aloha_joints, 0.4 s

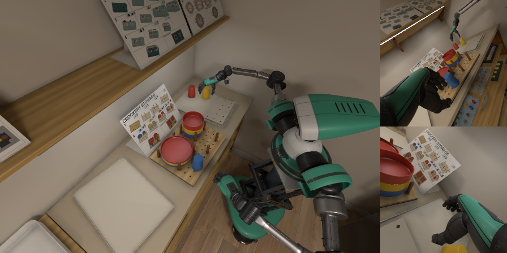R joints 78 112 -66 101 103 -50 -6, 421 -575 1059, 14 0 -99, 99 -7 14, 77, tips 15 1 125, 21 93 126, 4 93 126, -12 94 122, -27 94 107. L joints 77 69 -57 111 -56 58 139, 460 139 1085, 10 -36 -93, -24 90 -37, 31, tips 15 -24 125, 21 -70 125, 3 -70 125, -13 -71 122, -28 -72 110. Torso joints 247. Base. Camera 683 465 1895, -10 -65 -75, -99 11 4
[1.343, 1.213, -0.992, 1.945, -0.976, 1.007, 2.431, 0.32, 0.015, -0.024, 0.125, 0.021, -0.070, 0.125, 0.003, -0.070, 0.125, -0.013, -0.071, 0.122, -0.028, -0.072, 0.110, 1.360, 1.947, -1.147, 1.760, 1.793, -0.873, -0.104, 0.80, 0.015, 0.001, 0.125, 0.021, 0.093, 0.126, 0.004, 0.093, 0.126, -0.012, 0.094, 0.122, -0.027, 0.094, 0.107, 0.247, 0.000, 0.000, 0.000]

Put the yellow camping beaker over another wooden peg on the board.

[1.342, 1.212, -0.993, 1.944, -0.977, 1.007, 2.430, 0.33, 0.015, -0.024, 0.125, 0.021, -0.070, 0.125, 0.004, -0.070, 0.125, -0.013, -0.071, 0.122, -0.028, -0.073, 0.110, 1.419, 1.898, -1.212, 1.434, 1.920, -0.935, -0.388, 0.80, 0.015, 0.001, 0.125, 0.021, 0.093, 0.126, 0.004, 0.093, 0.126, -0.012, 0.094, 0.122, -0.028, 0.095, 0.107, 0.248, 0.000, 0.000, 0.000]
